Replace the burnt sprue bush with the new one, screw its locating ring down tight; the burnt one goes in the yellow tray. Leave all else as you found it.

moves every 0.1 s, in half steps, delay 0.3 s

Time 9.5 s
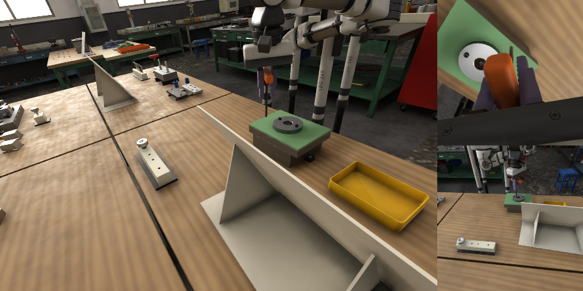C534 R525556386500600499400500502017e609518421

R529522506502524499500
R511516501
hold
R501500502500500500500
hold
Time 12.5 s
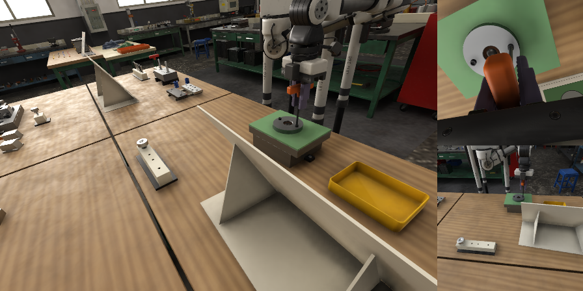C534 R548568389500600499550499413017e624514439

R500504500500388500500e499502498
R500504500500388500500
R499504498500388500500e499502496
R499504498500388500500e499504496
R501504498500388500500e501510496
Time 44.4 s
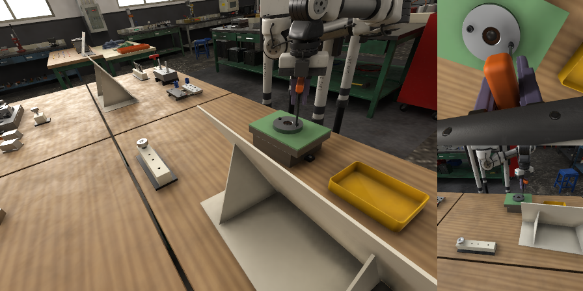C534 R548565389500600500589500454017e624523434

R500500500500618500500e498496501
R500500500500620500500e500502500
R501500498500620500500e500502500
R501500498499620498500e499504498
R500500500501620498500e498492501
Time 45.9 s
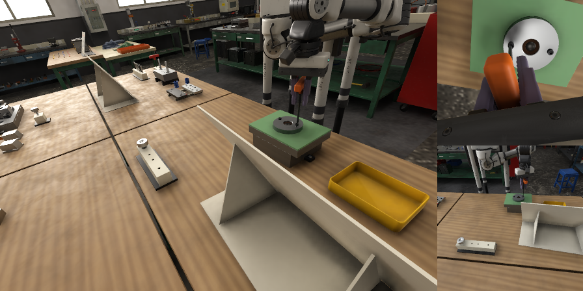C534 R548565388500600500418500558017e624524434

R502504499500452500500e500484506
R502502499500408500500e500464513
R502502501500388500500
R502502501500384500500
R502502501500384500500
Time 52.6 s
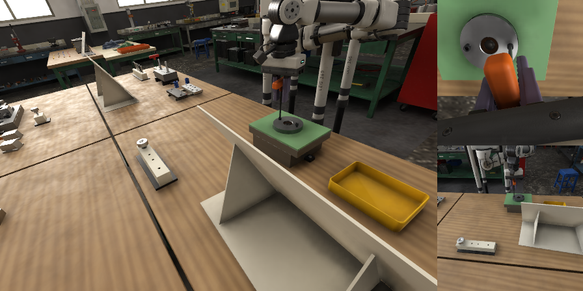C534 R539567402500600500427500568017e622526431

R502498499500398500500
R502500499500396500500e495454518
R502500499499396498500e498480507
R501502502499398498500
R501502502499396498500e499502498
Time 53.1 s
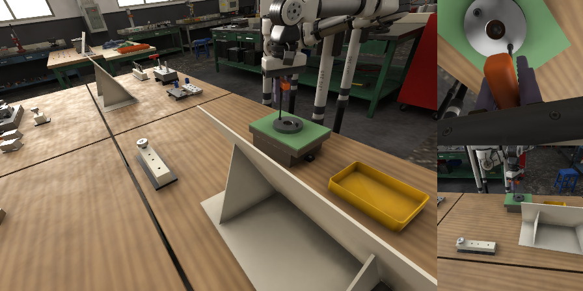C534 R539568402499600500402500479017e623517435

R502502501500390500500
R502502499500390500500e502506499
R500502500500390500500
R500502500499390498500e499502496
R500502500499388498500
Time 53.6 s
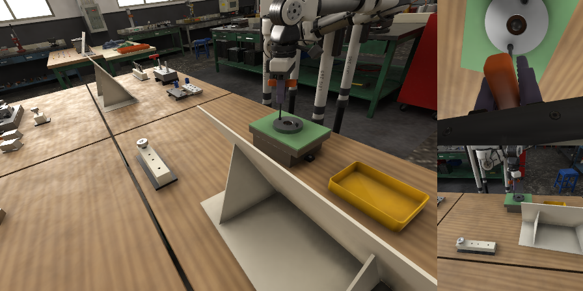C534 R539568402499600500464500407017e623513437

R500502500500388500500e501506498
R500502500498390501500
R500502500498390501500e502506499
R500502500500390500500
R500502500500390500500e499506496
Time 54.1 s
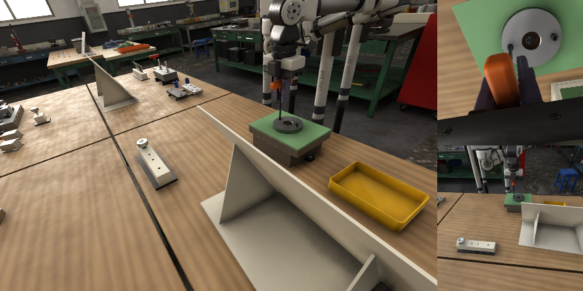C534 R539568402500600500562500421017e622513437

R500502500499388498500e501506496
R500502500499388498500e500510494
R500502500500390500500e500500500
R502502499498390501500e500502500
R502502499500390500500e501498502
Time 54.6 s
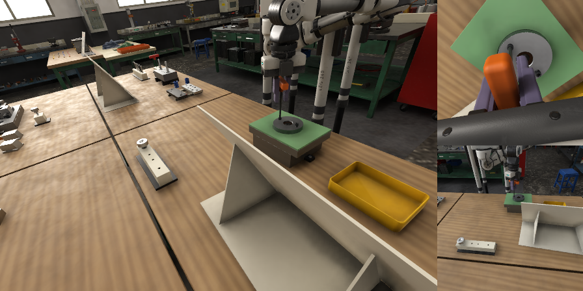C534 R539568402500600500599500513017e622513437

R501502498500390500500e499502498
R499502498499396498500
R502502499499434498500
R502502499
hold
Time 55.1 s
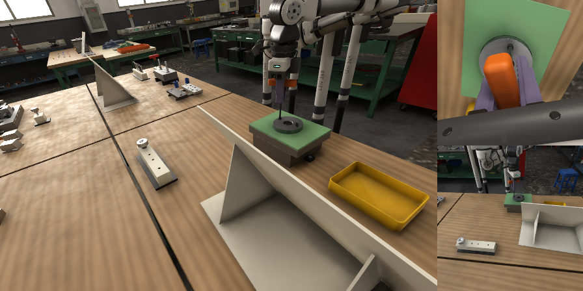C534 R539568402499600500550500587017e623513437

hold
R502496499499500498500
R500490500499506498500
R500488500499548498500
R500494500499594498500
R500500500500616500500e504552480
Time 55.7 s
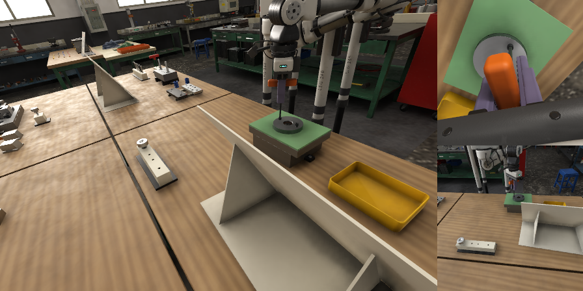C534 R538568402500600500522500598017e622511437

R500500500502620499500
R500498500502620499500e498546480
R500500500502620499500e500514494
R500500500500620500500e501510498
R502500501500618500500e501500502
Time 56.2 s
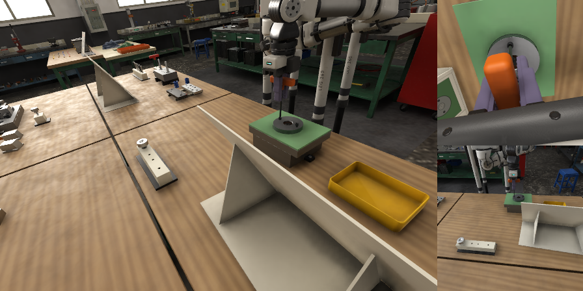C534 R539566402500600500585500552017e623521433

R500500500500618500500e502506499
R502500499499620498500e499490502
R500500500499620498500e499502498
R500500500500618500500e501496502
R499500498502620499500e499506496
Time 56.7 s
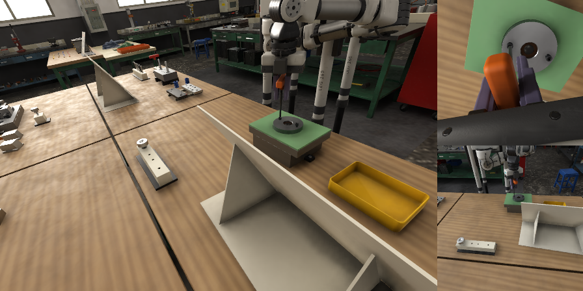C534 R539566402500600500585500447017e623524432

R501500498500620500500e501498502
R499500498500620500500e502506499
R500500500500618500500e499492502
R500500500500618500500e500502500
R500500500500620500500e498496501
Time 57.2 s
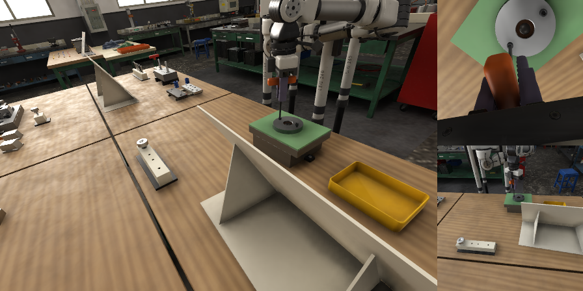C534 R539566402500600500490500401017e623524432

R498500501500620500500e499504498
R500498500499620498500e498494501
R500500500500620500500e497506497
R500500500502620499500e500498500
R498500501502620499500e499504496
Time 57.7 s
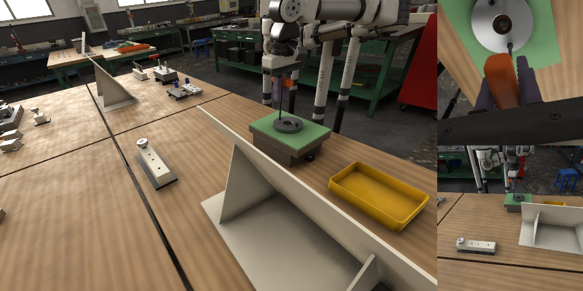C534 R539566402500600500406500465017e623524432

R498500501500610500500e497522490
R500504500500570500500
R500508500500526500500
R500508500
R500506500500492500500
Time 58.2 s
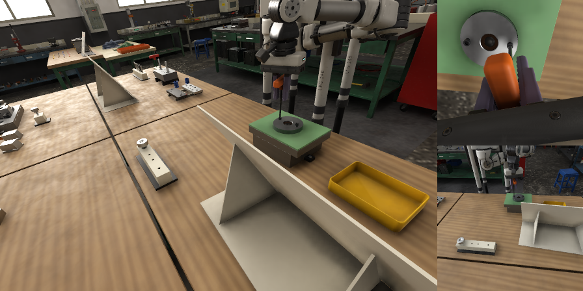C534 R539566402500600500420500560017e622526431

R500504500500450500500e502480508
R502502499500406500500e503460516
R502502499500384500500e504454520
R502502499500380500500e500452519
R502502499500380500500e500466515
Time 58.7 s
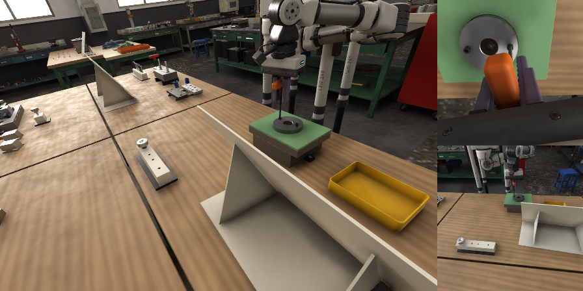C534 R539568402500600500424500565017e622527431

R502502499500380500500
R500502500499382498500e496458516
R500502500499382498500e496476507
R501502502499380498500e501492504
R500502500500380500500e502504499
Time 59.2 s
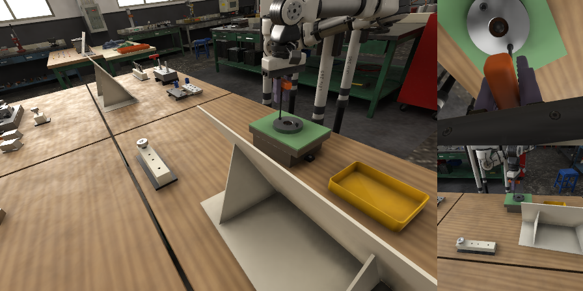C534 R539568402499600500408499462017e623517435

R500502500500380500500e501506498
R500502500500380500500e502502499
R500502500500382500500e500498500
R500502500498382501500e501496502
R500502500498380501500e502506499
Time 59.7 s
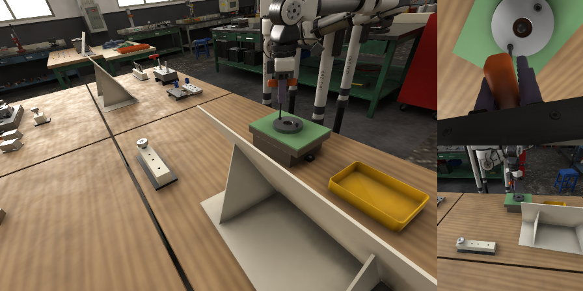C534 R539568402500600500494500400017e622514436

R500502500500380500500e500500500
R500502500500380500500e499504498
R500502500500380500500
R500502500500382500500e498500499
R500502500500382500500e497502497
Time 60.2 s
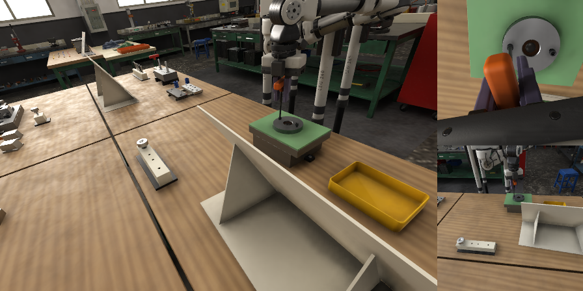C534 R539568402500600500587500450017e623513437

R499502498499380498500e499502496
R499502498500380500500e498496501
R499502498498380501500e500500500
R500502500498388501500e499504498
R502502499500430500500
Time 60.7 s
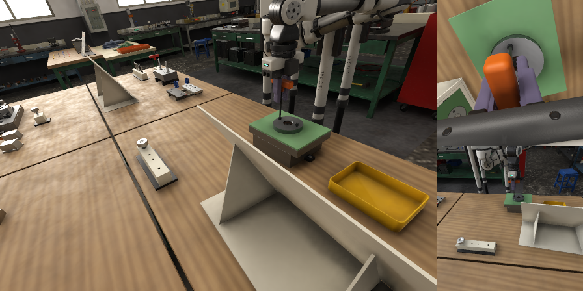C534 R539568402500600500583500556017e622513437

hold
R500502500499496498500
R500502500
hold
hold
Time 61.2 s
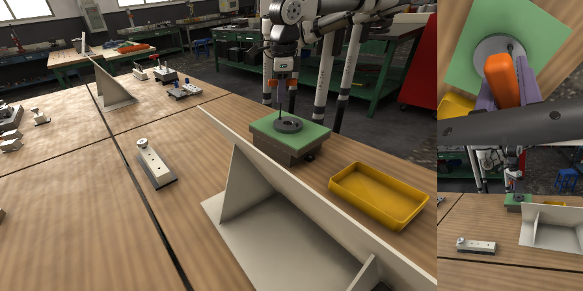C534 R538568402499600500522500598017e622512437

R502496499
R502490499500508500500
R502490499500548500500
R500494500500594500500
R498500501501616498500e501550477
R498500501499620498500
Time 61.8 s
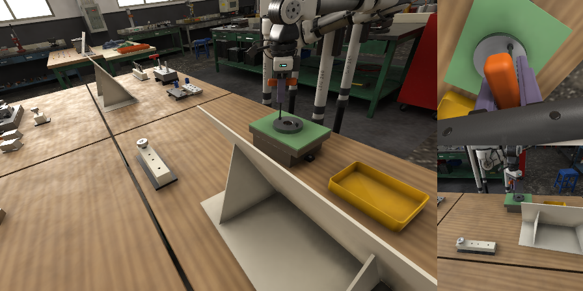C534 R538567402500600500524500597017e622512437

R500500500500620500500e498528488
R502500499502618499500e499506496
R502500499501618498500e500496500
R500500500500620500500e500502500
R500498500500620500500e502502501
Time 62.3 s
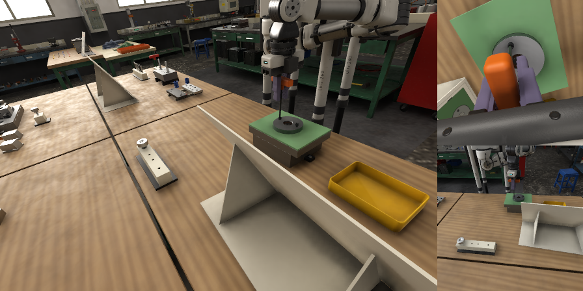C534 R539566402500600500595500532017e623524432

R502500499500620500500e498498501
R500500500499620498500e500498500
R500500500500618500500e500502500
R500500500500618500500e500502500
R502500499500620500500e501500502
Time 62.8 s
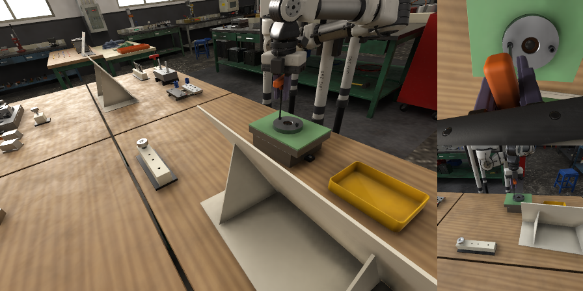C534 R539566402500600500571500429017e623524432

R500500500499620498500e498498499
R499500498501620498500e499498498
R499500498502620499500e498492501
R500500500500620500500e500502500
R500498500500620500500e501498502
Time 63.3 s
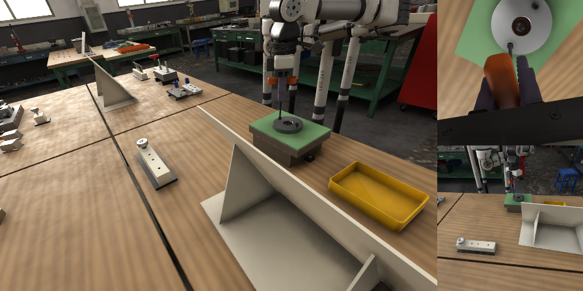C534 R539566402500600500468500405017e623524432

R498498501500620500500e498500499
R500500500502618499500e498494501
R500500500500618500500e499506498
R500500500500620500500e497524490
R498500501500612500500
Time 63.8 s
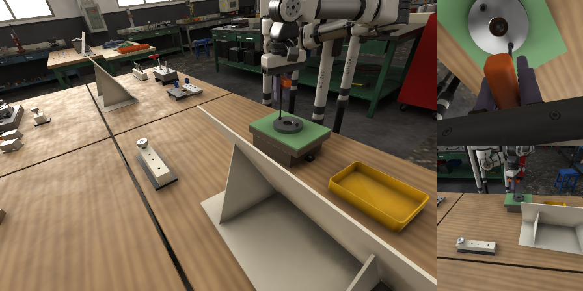C534 R539566402500600500401500487017e623523432

R498506501502570499500
R500510500502526499500
R500508500
R500504500500492500500e501490504
R500502500498450501500e503476510
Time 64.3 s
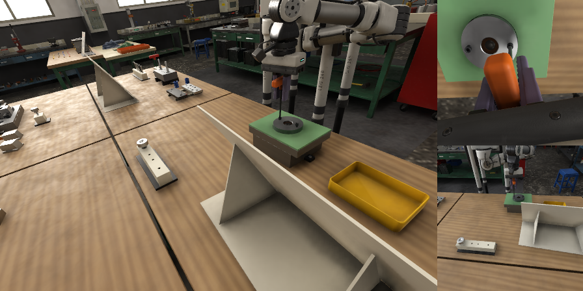C534 R539566402500600500431500572017e622530430

R502502499498406501500e505466515
R502502499500384500500e503456518
R502502499500380500500
R502502499500382500500e499458517
R502502499500382500500
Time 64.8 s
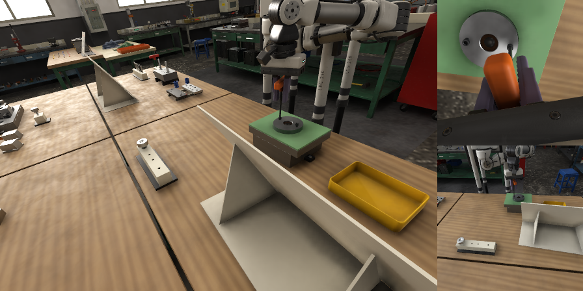C534 R539568402500600500412500548017e623526431

R500502500500380500500
R500502500499380498500
R500502500499380498500e497482505
R501502502500380500500e502504499
R501502502500382500500e502502499
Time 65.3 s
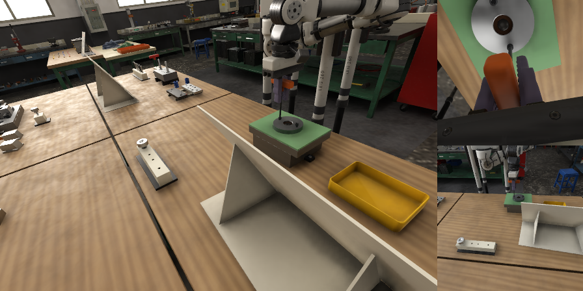C534 R539568402499600500418500442017e623515436

R500502500500382500500e500500500
R500502500500380500500e499494502
R500502500500380500500e501506498
R500502500498380501500e502504499
R500502500498382501500e502506499
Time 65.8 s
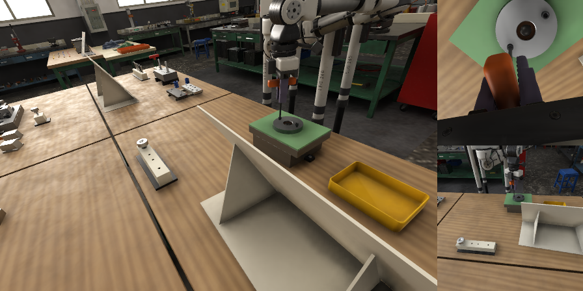C534 R539568402500600500515500401017e622513437

R500502500500382500500e499504498
R500502500500380500500e499502498
R500502500500380500500e498496501
R500502500500380500500e498494501
R499502498500380500500e499504496
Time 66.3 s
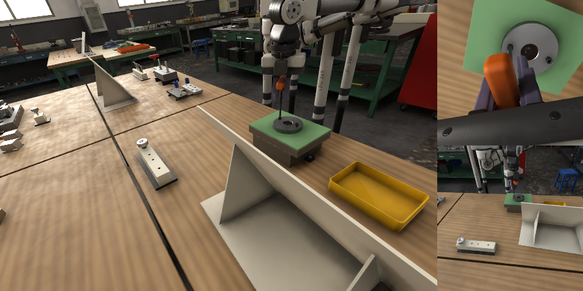C534 R539567402500600500595500470017e623513437

R499502498500382500500e498498499
R499502498500382500500e497490503
R500502500498388499500
R502502499498428499500
R502502499500474500500
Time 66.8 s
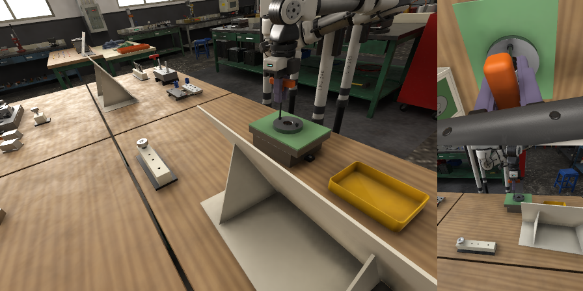C534 R539567402500600500576500564017e622513437

hold
hold
R500496500499500498500
R500490500499508498500
R500490500499550498500
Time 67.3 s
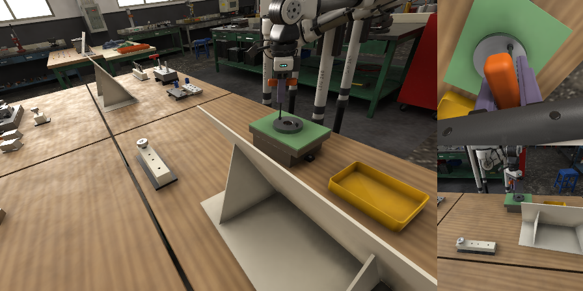C534 R538567402499600500522500598017e622509438

R500494500500594500500
R500498500502614499500e506550479
R500500500502618499500
R500500500500620500500e500550479
R500500500500620500500e500536485
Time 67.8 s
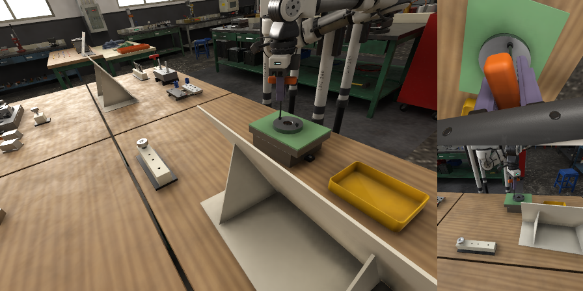C534 R538566402500600500554500584017e622514436

R502500499499620498500e499508496
R500500500499620498500e499502498
R500500500499618498500e500498500
R500500500502618499500e503494503
R502500499502620499500e501496502
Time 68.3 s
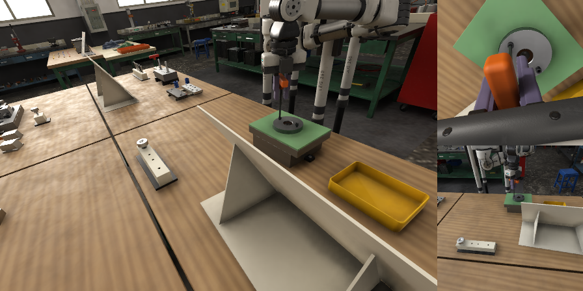C534 R539566402500600500599500488017e623523432

R502500499500620500500e499494502
R500500500500620500500e500502500
R500500500500620500500e500502500
R499500498500618500500e499504498
R499500498500618500500e500498500
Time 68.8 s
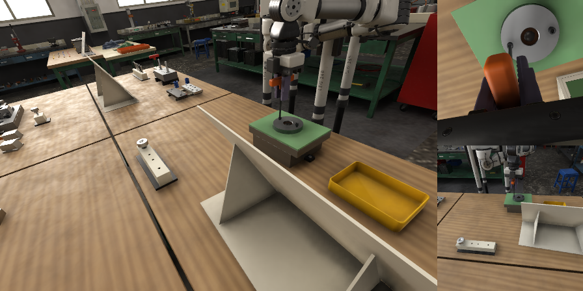C534 R539566402500600500544500410017e623523433

R500500500500620500500e500502500
R500498500500620500500e498496501
R500498500500620500500e497504497
R500500500500620500500e498500499
R498502501500620500500e498500499
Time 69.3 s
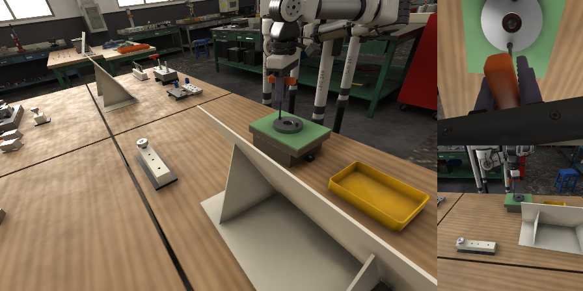C534 R539566402500600500430500428017e623523432

R498500501500618500500e498496501
R498500501500620500500e499504498
R500500500500612500500e495518491
R500504500500570500500
R500508500500526500500
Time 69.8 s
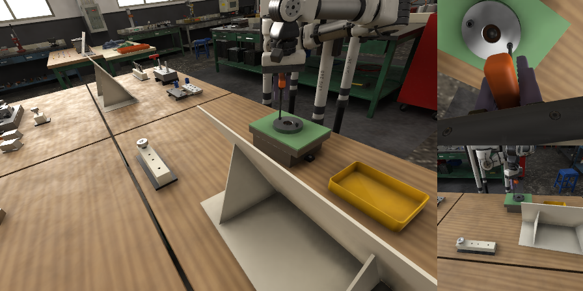C534 R539566402500600500402500520017e623523432

R500508500
R500506500500492500500
R500504500500450500500e502482508
R502502499500406500500e500460515
R502502499500384500500
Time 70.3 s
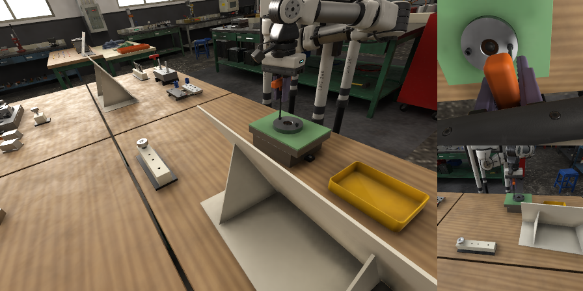C534 R539567402500600500434500576017e622527431

R502502499500380500500
R502502499500380500500
R502502499500380500500e497458518
R500502500499382498500e496462514
R501502502499382498500e498482507
